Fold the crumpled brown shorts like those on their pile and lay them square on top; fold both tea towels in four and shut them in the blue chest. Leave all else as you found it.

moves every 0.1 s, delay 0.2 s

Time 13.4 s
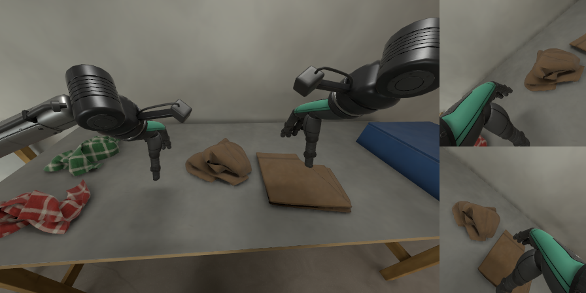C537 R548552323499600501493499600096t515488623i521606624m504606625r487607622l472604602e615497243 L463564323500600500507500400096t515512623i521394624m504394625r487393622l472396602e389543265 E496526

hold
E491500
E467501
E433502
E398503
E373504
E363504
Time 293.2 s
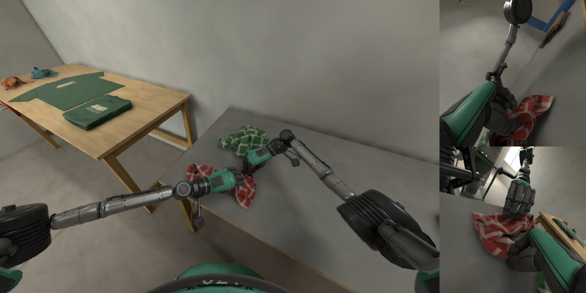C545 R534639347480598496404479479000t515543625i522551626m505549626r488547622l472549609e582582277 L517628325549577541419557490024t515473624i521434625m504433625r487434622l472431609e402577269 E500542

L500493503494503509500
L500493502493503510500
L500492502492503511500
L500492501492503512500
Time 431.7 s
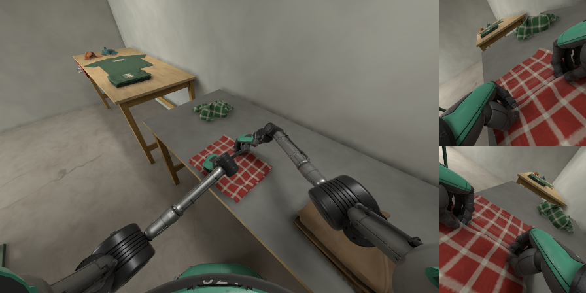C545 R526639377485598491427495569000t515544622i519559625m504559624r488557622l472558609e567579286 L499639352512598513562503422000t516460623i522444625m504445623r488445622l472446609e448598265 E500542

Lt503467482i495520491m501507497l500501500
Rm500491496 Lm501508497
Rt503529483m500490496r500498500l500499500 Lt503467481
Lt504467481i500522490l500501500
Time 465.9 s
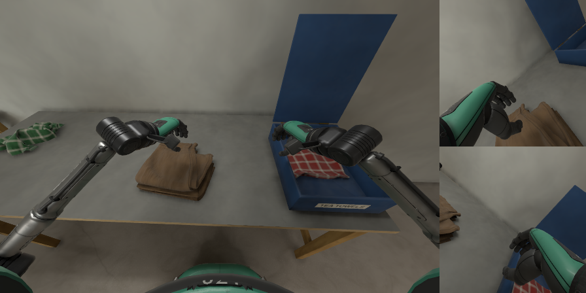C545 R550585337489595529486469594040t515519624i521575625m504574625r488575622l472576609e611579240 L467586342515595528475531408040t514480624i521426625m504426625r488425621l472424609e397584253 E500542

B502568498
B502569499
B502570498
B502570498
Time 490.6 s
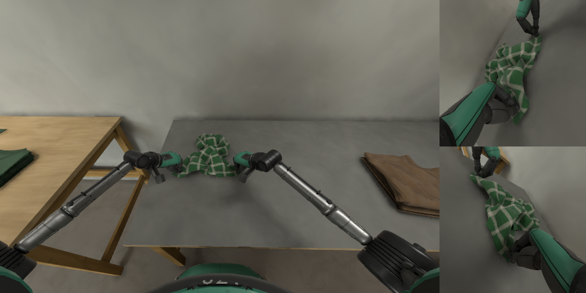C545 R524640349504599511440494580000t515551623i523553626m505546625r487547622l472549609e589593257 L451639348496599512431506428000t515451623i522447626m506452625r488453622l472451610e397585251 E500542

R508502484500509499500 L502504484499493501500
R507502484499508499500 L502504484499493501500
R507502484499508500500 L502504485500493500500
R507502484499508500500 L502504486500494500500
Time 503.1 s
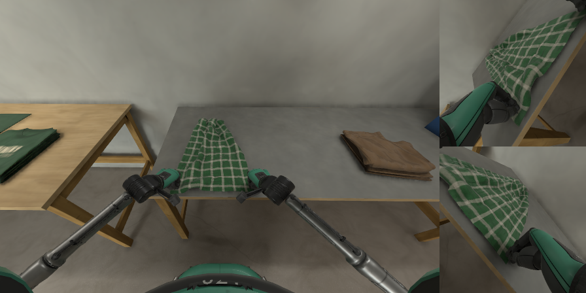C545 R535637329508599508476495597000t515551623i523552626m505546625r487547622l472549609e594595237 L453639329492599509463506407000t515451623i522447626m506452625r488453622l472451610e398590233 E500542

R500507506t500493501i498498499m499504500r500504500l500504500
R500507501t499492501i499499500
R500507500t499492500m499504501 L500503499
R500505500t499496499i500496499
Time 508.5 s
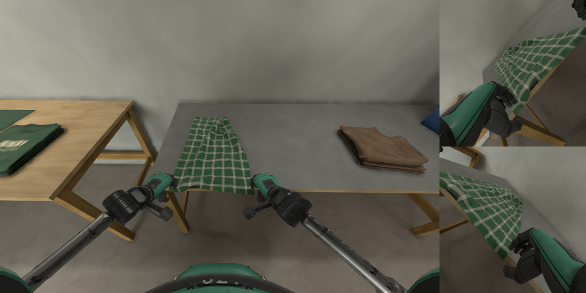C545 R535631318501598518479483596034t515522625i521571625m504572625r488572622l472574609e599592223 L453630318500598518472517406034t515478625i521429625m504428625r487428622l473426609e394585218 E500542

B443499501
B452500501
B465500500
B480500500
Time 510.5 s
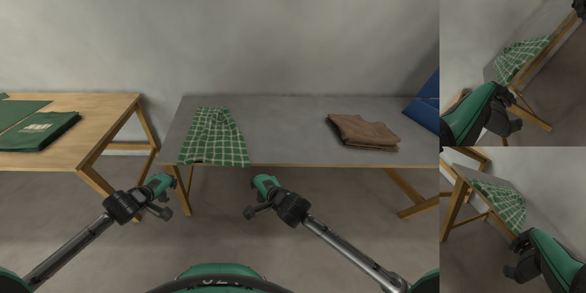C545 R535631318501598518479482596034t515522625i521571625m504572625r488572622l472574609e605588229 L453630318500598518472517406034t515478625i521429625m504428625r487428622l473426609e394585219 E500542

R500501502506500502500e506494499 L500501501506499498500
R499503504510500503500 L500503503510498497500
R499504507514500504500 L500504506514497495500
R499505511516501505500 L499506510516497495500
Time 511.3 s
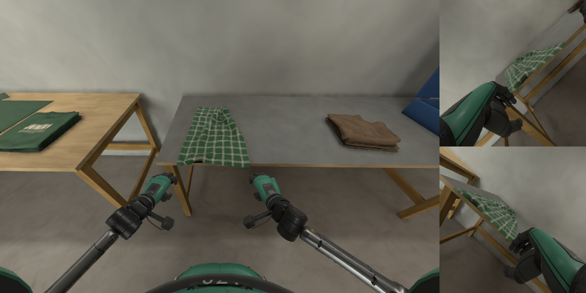C545 R534633325493588547483453587034t515522625i521571625m504572625r488572622l472574609e603589223 L453633325508588546479547414034t515478625i521429625m504428625r487428622l473426609e405591207 E500542

R500509520517501504500e464521482 L500510520516497495500
R500512520517501504500e463520488 L499510522517497496500
R500513523516502503500e471516504 L499512524517498496500
R498515526516502503500e486511524 L500513529517498497500
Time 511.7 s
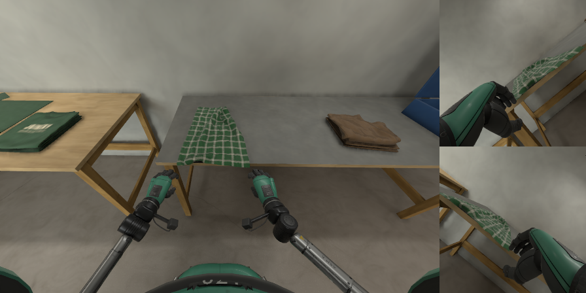C545 R534637334489574566487433573034t515522625i521571625m504572625r488572622l472574609e590597217 L452637334511575565487566426034t515478625i521429625m504428625r487428622l473426609e424599205 E500542

R498514530517502503500 L499514533517498497500
R499512528515501502500 L500513531514498498500
R499509522512501502500 L500509525511499498500
R499504512 L500505514506499499500
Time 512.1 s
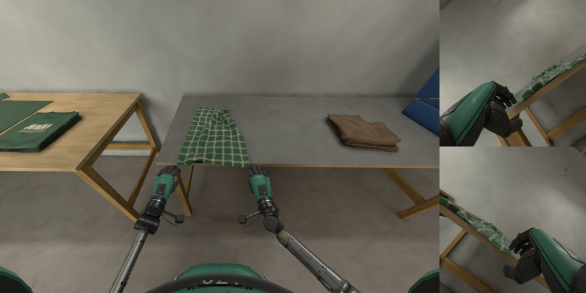C545 R533642346489558581492419557034t515522625i521571625m504572625r488572622l472574609e585600229 L452641347512558581491582443034t515478625i521429625m504428625r487428622l473426609e441605216 E500542

R499501504
R500499500500500500500
hold
hold
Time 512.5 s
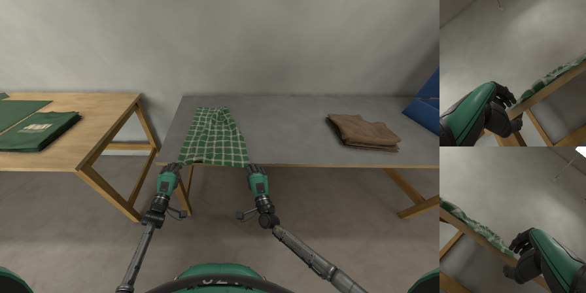C545 R533643349488553584493415553034t515522625i521571625m504572625r488572622l472574609e584601234 L452643351512553584493585448034t515478625i521429625m504428625r487428622l473426609e444606221 E500542

R499500506 L500499506
R499499512 L500499513
R499499517 L500498517
R499499518 L500499517
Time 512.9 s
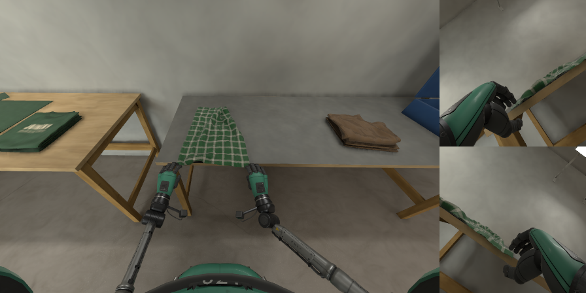C545 R533643351489553584493415553034t515522625i521571625m504572625r488572622l472574609e583601235 L452642353512553584493585448034t515478625i521429625m504428625r487428622l473426609e444606223 E500542

R499500517 L501498517
R499499516 L501498517
R499499511 L501498512
R499499505 L500500505
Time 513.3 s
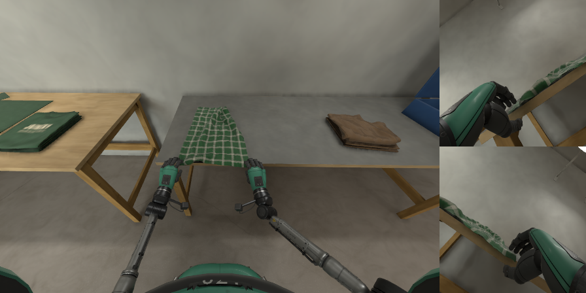C545 R532643358489553584493415553034t515522625i521571625m504572625r488572622l472574609e581601241 L453642360512553584493585448034t515478625i521429625m504428625r487428622l473426609e443607229 E500542

hold
Rt500502500i500499500m500499500r500498500l500498500 Lt500498500m500502500r500502500l500502500
Rt500504499r500497500l500497500 Lt500496499m500501499l500503500
Rt501511498i500496499m500498499 Lt500490498i500503499m500502499
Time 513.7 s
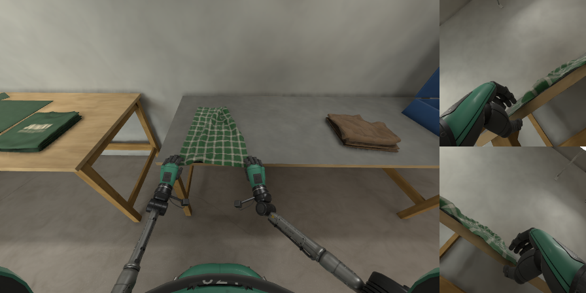C545 R532643360489553584493415553034t515523625i521571625m504571625r488572622l472574609e581601242 L453642361512553584493585447033t515477625i521429625m504429625r487429622l473426609e443607231 E500542

Rt500501500i500501500m499500500 Lt500499500i500502500m500502500
Rt500506499i500497500m500498500 Lt500495499i500502500
Rt499495501i500500501 Lt501489497i500505499m500503499
Rt500499500m500499500r500498500l500498500 Lt500501501i500500501m500501501r500502500l500502500
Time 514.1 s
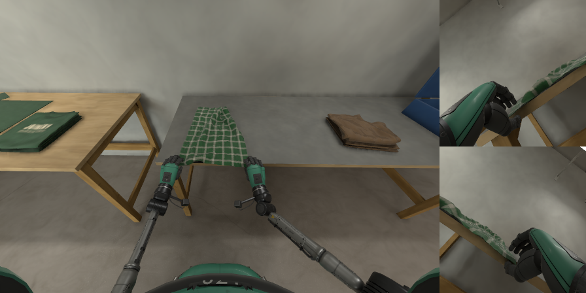C545 R532643360489553584493415553027t515528624i521569625m504570625r488569622l472571609e581601242 L453642361512553584493585447026t515472624i521431625m504431625r487430622l473429609e443607231 E500542

Rr500496500l500496500 Lt500504501m500500501r500503500
Rt501508499i500496499m500499500r500495500l500495500 Lt500499500i500502500m500502500r500505500l500504500
Rt500502501i500496500m500497501r500497500l500497500 Lt499501501i500503500m500504500
Rt500501501i500496500m500496501 Lt500494499i500505499m500503499
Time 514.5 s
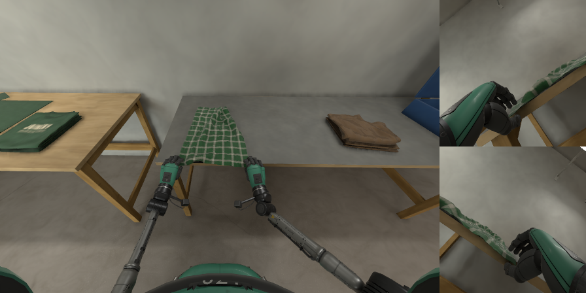C545 R532643360489553584493415553025t515529624i521568625m504569625r488566622l472568609e581601242 L453642361512553584493585447023t516470624i521432625m504432626r487433622l473431609e443607231 E500542

Rt500501500m500499500r500498500l501498500 Lt499504501i500499500m500501500
Rt501515496i500492498m500496498r500495500l501496500 Lt500497500i500502500m500501500r500502500l500503500
Rt500502500i500497500m500496500r500498500l500498500 Lt501488496i500507498m500504499
Rt500506498i500496499m500497499r500496500l500496500 Lt500499500i500502500m500503500r500502500
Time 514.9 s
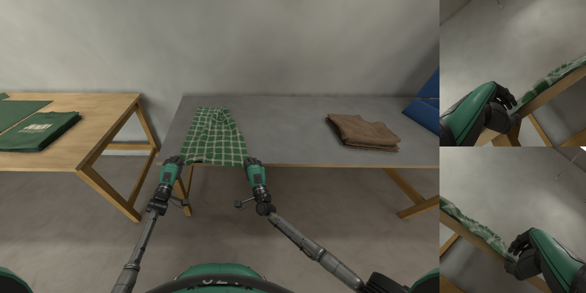C545 R532643360489553584493415553015t516534624i521562625m504566625r488563622l473565609e581601242 L453642361512553584493585447019t515469624i521435625m504435625r487436622l473433609e443607231 E500542

Rt499493502i500502501m500500501r500501500l500501500 Lt500495499i500502500
R500500500m500499500l500501500 Lt499508503i500496502m500499501
Lt500500501i500501500m500501500r500503500l500503500
Lt500505501i500500501m500501500r501500500l500501500
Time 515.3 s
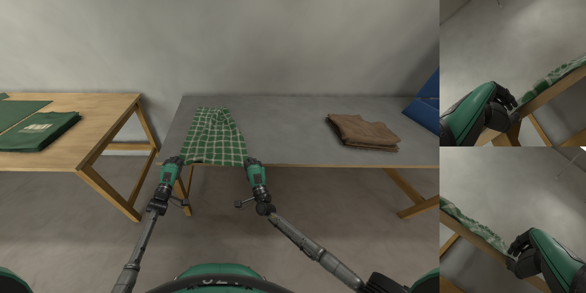C545 R532643360489553584493415553013t515534624i521561625m504563625r488561622l472564609e581601242 L453642361512553584493585447010t515463623i521438625m504438625r487438622l473436609e443607231 E500542

Rt500502500i500498500m500499500r500498500l500498500 Lt500500501i500502500r500502500l500501500
Rt500503499r500494500l500494500 Lt500498500r500504500l500504500
Rt501510497i500495498m500498499r500497500l500496500 Lt501490497i500504498m500502499r500501500l500501500
Rt500501500i500499500m500501500l500499500 Lt500499500i500502500m500502500
Rt501506499i500496499m500498500r500497500l500498500 Lt500500501m500501500r500501500l500501500
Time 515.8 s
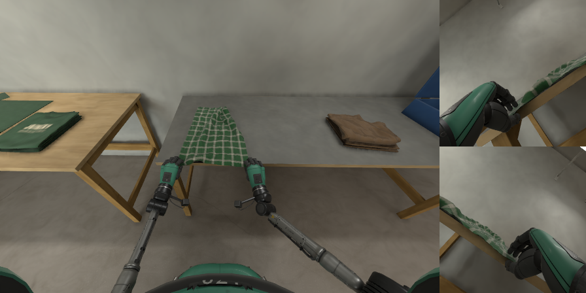C545 R532643360489553584493415553011t515534624i521560625m504561625r488558622l472560609e581601242 L453642361512553584493585447011t515465624i521439625m504439625r487441622l472439609e443607231 E500542

Rt500495502i500502501m500500501r500499500l500499500 Lt500504501i500499501m500499501r500503500l500503500
Rt500499501i500499500m500496500 Lt501490496i500505498m500503499r500505500l500505500
Rt501509497i500495499m500497499r500498500l500498500 Lt500499500i500503500m500503500r500501500l500501500
Rt502523490i499487495m500494497r500497500l500497500 Lt500492498i500504499m500502499r500502500l500502500
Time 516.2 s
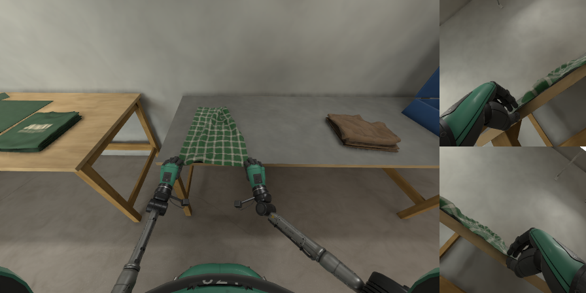C545 R532643360489553584493415553007t516537624i521558625m504560625r488557622l472559609e581601242 L453642361512553584493585447008t515463624i521441625m504440625r488443622l472441609e443607231 E500542

Rt499499501i500501501m500500501r500501500l501500500 Lt501486495i500508498m500503499
Rt500500501i500499500m500500501r500498500l501498500 Lt502479491i500511496m501504498r500503500l500502500
Rt502508497i500494498m500499500 Lt502486494i500508497m500503499l500502500
Rt503519492i499489495m500494497r500496500l500496500 Lt502488495i499509496
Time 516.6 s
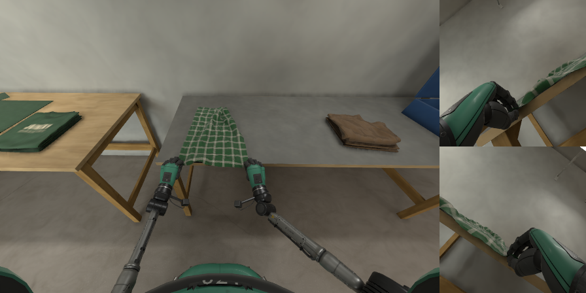C545 R532643360489553584493415553000t515542623i521556625m504557625r488556622l473557609e581601242 L453642361512553584493585447000t515456622i521444625m504443624r488445622l472443609e443607231 E500542

Rt504528485i499483493m501491496r500497500 Lt503479489i498515493m500506497
Rt505531482i499481491m501492496 Lt505472483i498519491m501508496
Li499520491
hold
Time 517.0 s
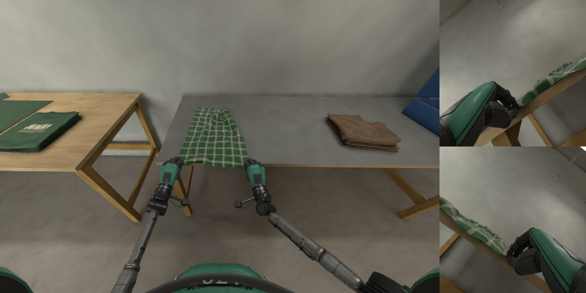C545 R532643360489553584493415553000t515545622i522555625m504555624r488552622l473553609e581601242 L453642361512553584493585447000t514453621i520443625m504444624r488447622l472445609e443607231 E500542

Ri501480491m500492497 Lt507473484
Lr500501500l500501500
hold
Rr500499500l500499500
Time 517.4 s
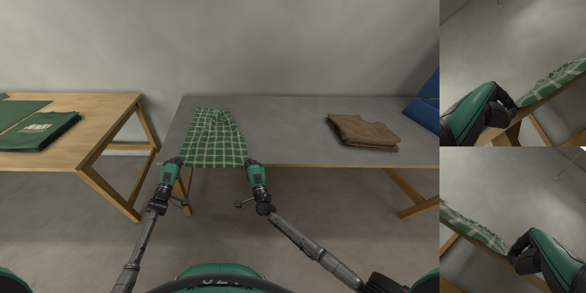C545 R532643360489553584493415553000t515546621i520555625m504555624r488551622l473553609e581601242 L453642361512553584493585447000t512453621i517443625m504445623r488447622l472445609e443607231 E500542

hold
Rm501492496
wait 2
R501495501497500500500 L500495499498500500500
R501488501494500499500 L500489498494500501500
R501479501492500498500 L499481497491500501500
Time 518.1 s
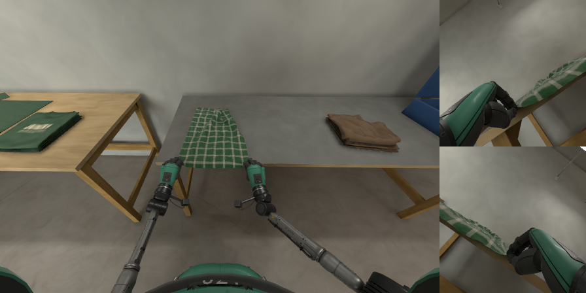C545 R532643360489554584493416553000t515548621i522555625m504554624r488550622l473552609e581601241 L453642361512553584493585447000t513453621i517443625m504445623r488448622l472446609e443607230 E500542

R502473500490500498500 L499476497490500502500t507473484
R502469499490500499500e485507477 L499473497490500501500
R502467499492500499500e500501489 L500471497491500501500
R500467499494500499500 L500469498493500501500
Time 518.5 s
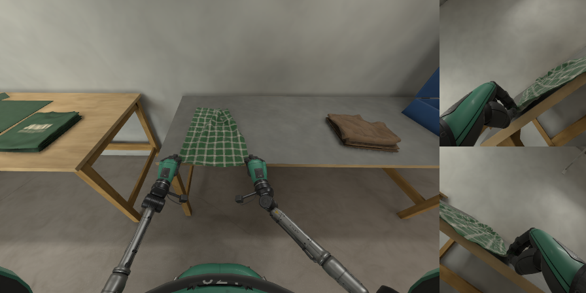C545 R533635360489564576491423563000t516548621i522556625m504554624r488550622l473552609e577603233 L452634360511563576491577437000t513452621i517443625m504445623r488448622l472446609e432606226 E500542

R500465498493500499500 L500465498493500501500
R500463497491500499500 L500460499492500501500
R500461496492500499500 L500458498493500501500
R499461496494499499500 L499459497494500501500e466484514
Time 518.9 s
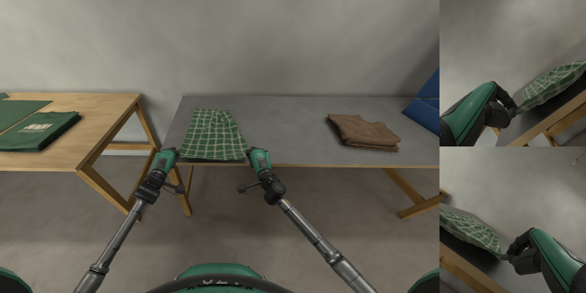C545 R533621359490571570491430570000t516548621i522556625m504554624r488550622l473552609e589598238 L452621359510572569490570429000t513452621i517443625m504445624r488448622l472446609e417601228 E500542

R499460495496499499500 L499460496e472485512
R500459496 L500459496
R500459496t504526485 L500459496
R501461496e511488512 L499459496
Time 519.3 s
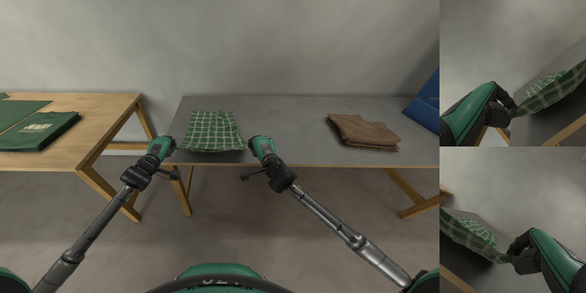C545 R533605357491576564489436576000t516548620i522556625m504554624r488550622l473552609e598591244 L452605357509577564489564424000t513452621i517443625m504445624r488448622l472446609e406596233 E500542

R501467496e509489510 L500466497
R500475498m501491496e506492508 L500475498
R500485499t504526484i497478490 L500486499
hold
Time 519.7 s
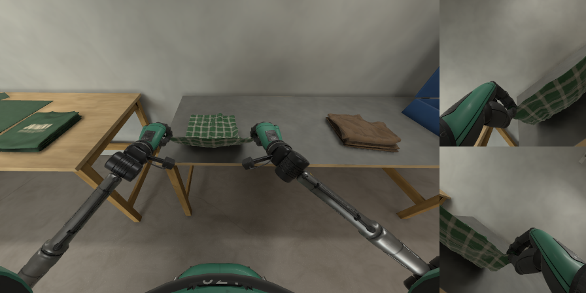C545 R533591355491577564489436576000t516549621i522556625m504554624r488550622l473552609e602587248 L452590355509577564489564424000t513452621i517443625m504445624r488448622l472446609e402592236 E500542

hold
Rr500499500l500499500
hold
Rt503527484
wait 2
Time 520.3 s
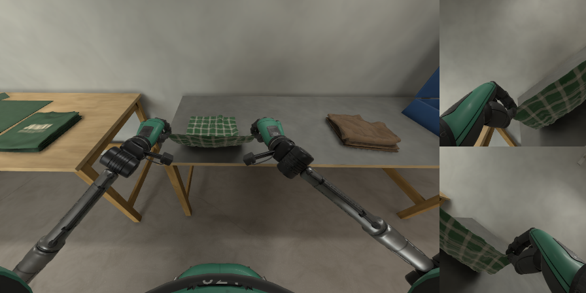C545 R533588355491577564489436576000t517549621i524556626m504553625r488549622l472551609e602587249 L452588355509576564489564424000t513452621i517443625m504445624r488448622l472446609e401592237 E500542

R500492499i495479490 L500491499
R500482498 L500482498
R500471496501499500500 L500470497501501500500
R500464495 L500464496
R500460495501499500500 L499460495501501500500
R500459496501499500500e505487516 L500459495501501500500
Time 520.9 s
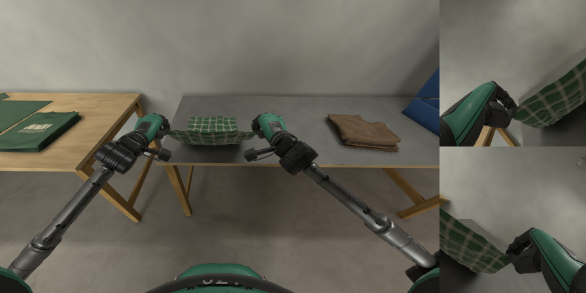C545 R533580354491576564489435575000t516549621i524556626m504553625r488549622l472551609e603584251 L452580354510576564489565425000t513452621i517443625m504445624r488448622l472446609e399589240 E500542

R500459496501499500500e505487516 L500459496501501499500
R500459496501499501500e503487517 L500459496501501499500
R500460495501499501500 L500460496501501500500
R500460495501499500500 L500459496501501500500
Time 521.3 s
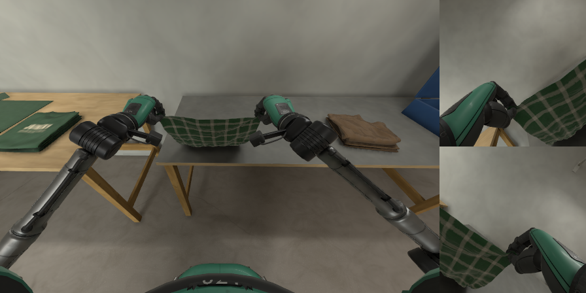C545 R533564352490575565488434574000t516549621i524556626m504553625r488549622l472551609e605579258 L452563353511575565488566426000t513452621i517443625m504445624r488448622l472446609e395585247 E500542

R500459496502499500500 L500459496502501500500
R501459496503500500500 L499460496503501499500e495484519
R500460496503500501500 L500460496503500499500
R500460496503500501500 L500459495503500499500
